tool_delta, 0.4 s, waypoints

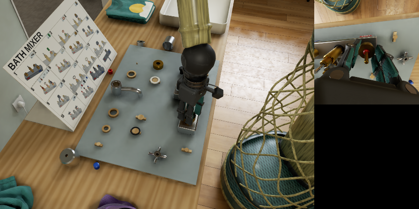R 108 705 538, 0 100 0, -61 0 -79, 39. Camera 797, 0 78 63, 100 0 0

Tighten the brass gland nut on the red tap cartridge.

R500500500500500597490
